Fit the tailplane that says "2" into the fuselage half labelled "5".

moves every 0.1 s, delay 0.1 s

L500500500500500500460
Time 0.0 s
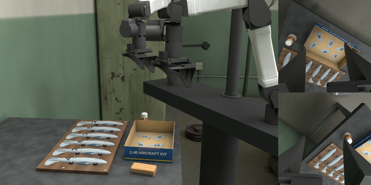C516 R506560554500600500549500413075 L534560492500600500548500412075

L496507497500503500460
L489517492500507500460
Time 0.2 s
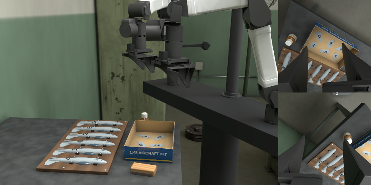C516 R506560554500600500549500413075 L534560492500600500548500412056

L483529486500512499476
L478539481501516499500
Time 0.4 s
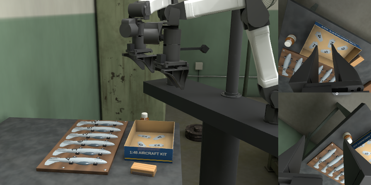C516 R506560554500600500549500413075 L532563490500600500543500410021

L478545478501519499500
L478548477501519499500
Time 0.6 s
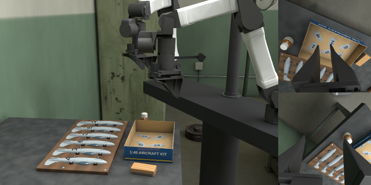C516 R506560554500600500549500413075 L527571487501600501533500406021

L481547477501518499500
L484546478501517499500
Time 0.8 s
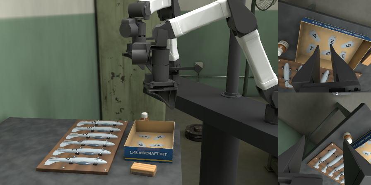C516 R506560554500600500549500413075 L523580482502600501522501402021

L488538481501515499500
L492528486501511499500
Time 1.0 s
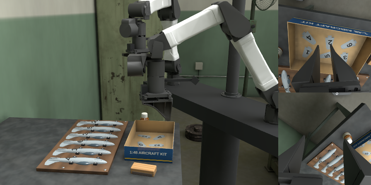C516 R506560554500600500549500413075 L520588478502600501511501401021

L496517491501506500500
L498508496501503500500
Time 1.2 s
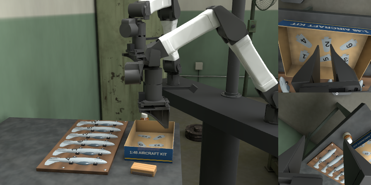C516 R506560554500600500549500413075 L519593476503600501504501400021

hold
hold
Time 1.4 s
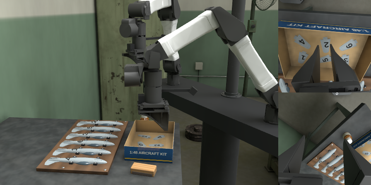C516 R506560554500600500549500413075 L519594475503600502503502400021

L499502500
L499509500500499500500
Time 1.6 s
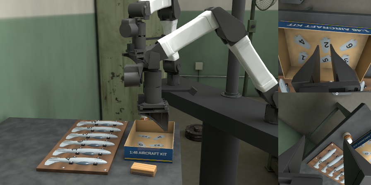C516 R506560554500600500549500413075 L519594475503600502503502400021

L499516499501498500500
L499524499501497500500
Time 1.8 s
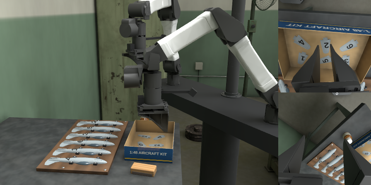C516 R506560554500600500549500413075 L519596475503600502504502400021

L499528499
L500526500
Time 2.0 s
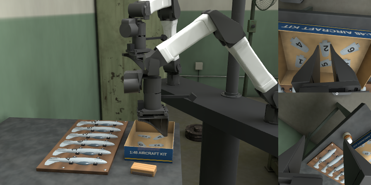C516 R506560554500600500549500413075 L519600475503600502505502400021

L501519501
L500511500
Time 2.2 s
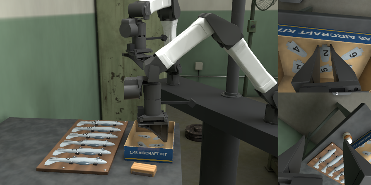C516 R506560554500600500549500413075 L519604475503600502506502400021

L500505500
hold
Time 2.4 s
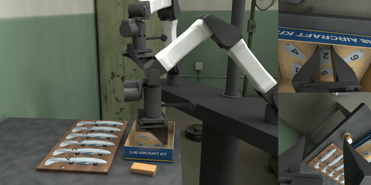C516 R506560554500600500549500413075 L519606475503600502506502400021

hold
L500502502
L499504503
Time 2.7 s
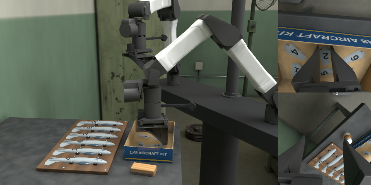C516 R506560554500600500549500413075 L519607475503600502506502400021

L499505502
L500505501
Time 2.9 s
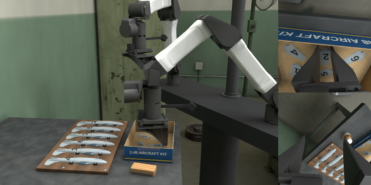C516 R506560554500600500549500413075 L519607475503600502506502400021

L500504501
L500504501
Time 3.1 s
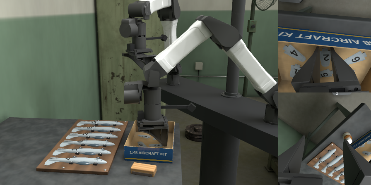C516 R506560554500600500549500413075 L519608475503600502506502400021

hold
L500502501
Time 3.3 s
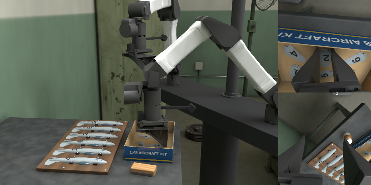C516 R506560554500600500549500413075 L518608475503600502506502400021

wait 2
L500502501501500500497
hold
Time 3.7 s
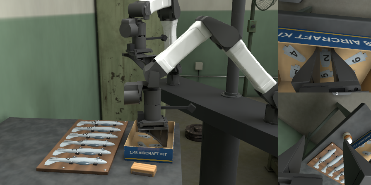C516 R506560554500600500549500413075 L518608475503600502506502400019

L500502501500500500497
hold
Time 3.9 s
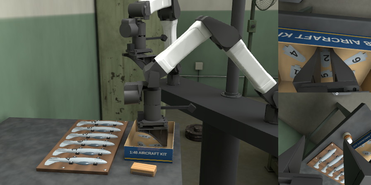C516 R506560554500600500549500413075 L518608476503600502506502400015

L500502500500500500497
hold
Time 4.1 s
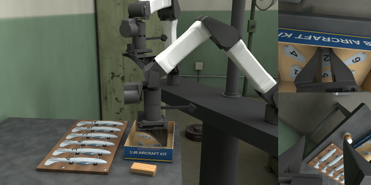C516 R506560554500600500549500413075 L518608475503600502506502400012

L500502501501500500497
hold
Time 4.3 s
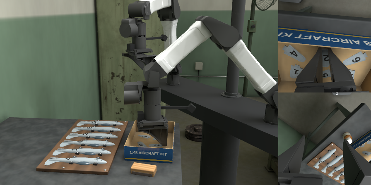C516 R506560554500600500549500413075 L518608475503600502506502400012

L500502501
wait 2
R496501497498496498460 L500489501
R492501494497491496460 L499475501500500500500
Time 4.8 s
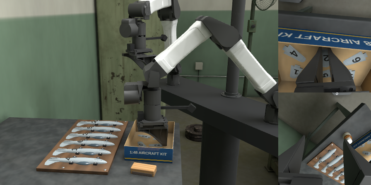C516 R506560554500600500549500413075 L518608475503600502506502400011

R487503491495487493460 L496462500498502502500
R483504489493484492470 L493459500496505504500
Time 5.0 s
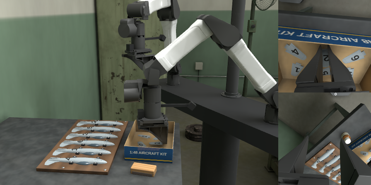C516 R505560553501600498551498414062 L519606475503600502506502400011

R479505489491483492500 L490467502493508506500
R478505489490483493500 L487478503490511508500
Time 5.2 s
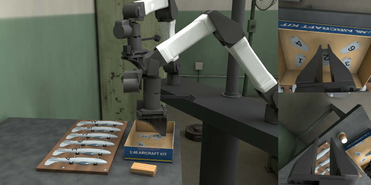C516 R502561551507600495560491421022 L517597476501600500503500400012

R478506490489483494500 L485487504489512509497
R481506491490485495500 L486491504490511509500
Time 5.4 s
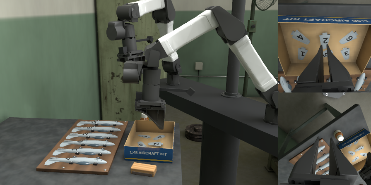C516 R498561549513599489568483429022 L515593476496600494497494400008

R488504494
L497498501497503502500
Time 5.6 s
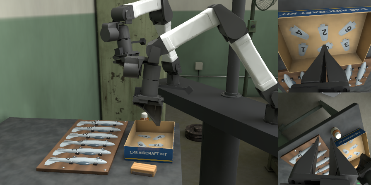C516 R494563547518597484575476438022 L512591477489599488490487401000

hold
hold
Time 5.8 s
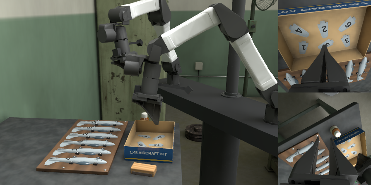C516 R493563547519597483576475440022 L511590477487598487488485402000

R500500500 L501501500501500499521
L504504499503497497500
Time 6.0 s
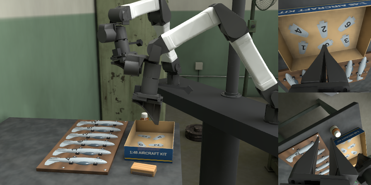C516 R493563547519597483576475440022 L511590477487598486488485402000

L508508498506495494500
L511513496509492491500
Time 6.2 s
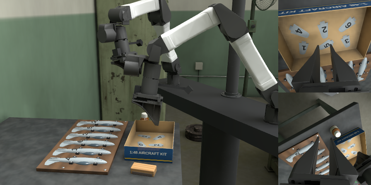C516 R493563547519597483576475440022 L512591477488599488489486402021

L514517495510491489500
L513524495510491489500
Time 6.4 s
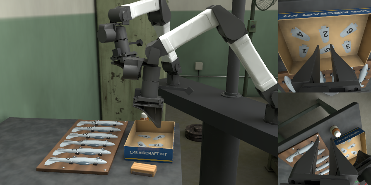C516 R493563547519597483576475440022 L514593476494600492493492401021

L511530496508493491500
L506529498505495495500
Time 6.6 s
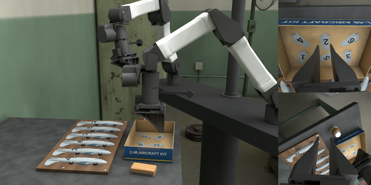C516 R493563547519597483576475440022 L516597475502600499498499400021

L503523499
L501514500
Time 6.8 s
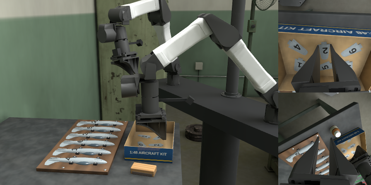C516 R493563547519597483576475440022 L518603475506600503501502400021

hold
hold
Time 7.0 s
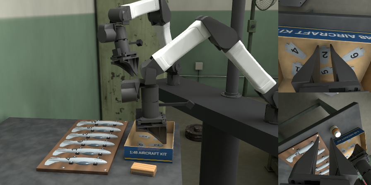C516 R493563547519597483576475440022 L518605475506600503502503400021

hold
L500504503501500500500
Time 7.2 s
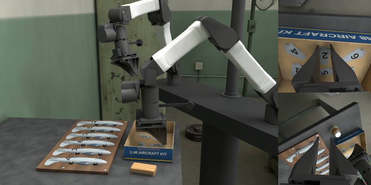C516 R493563547519597483576475440022 L518606475506600503502503400021

L499506505
L499506504
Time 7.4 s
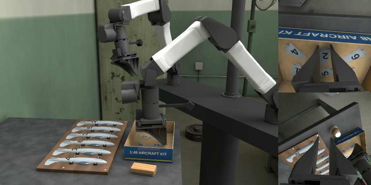C516 R493563547519597483576475440022 L518607475506600503502503400021

L499506502
L500505501
